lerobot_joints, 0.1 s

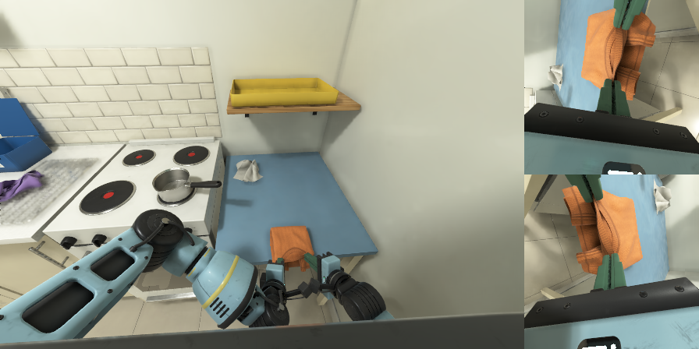R joints -13 20 -15 121 14 -37 -80, 370 -179 836, 77 33 -54, 56 3 83, 2. L joints 75 -2 -128 101 0 -84 41, 358 -78 836, 80 -26 -54, -57 -2 -82, 3. Torso joints 514. Base. Head -3 40. Camera 101 -4 1449, 76 -4 -64, -5 -100 0
{"right_j1.pos": -12.8, "right_j2.pos": 20.1, "right_j3.pos": -14.6, "right_j4.pos": 121.0, "right_j5.pos": 13.9, "right_j6.pos": -37.5, "right_j7.pos": -80.4, "right_grip.pos": 2, "left_j1.pos": 75.0, "left_j2.pos": -2.2, "left_j3.pos": -128.5, "left_j4.pos": 101.4, "left_j5.pos": 0.2, "left_j6.pos": -84.4, "left_j7.pos": 41.4, "left_grip.pos": 3, "t1.pos": 514.4, "forward.pos": 0.0, "left.pos": 0.0, "turn_left.pos": 0.0, "pan.pos": -2.8, "tilt.pos": 40.1}

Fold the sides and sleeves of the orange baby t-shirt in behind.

{"right_j1.pos": -12.3, "right_j2.pos": 20.1, "right_j3.pos": -14.6, "right_j4.pos": 121.7, "right_j5.pos": 14.0, "right_j6.pos": -39.1, "right_j7.pos": -80.0, "right_grip.pos": 0, "left_j1.pos": 75.8, "left_j2.pos": -1.6, "left_j3.pos": -127.7, "left_j4.pos": 102.4, "left_j5.pos": 1.4, "left_j6.pos": -83.8, "left_j7.pos": 40.9, "left_grip.pos": 0, "t1.pos": 514.4, "forward.pos": -0.1, "left.pos": 0.1, "turn_left.pos": 0.0, "pan.pos": -2.7, "tilt.pos": 40.1}
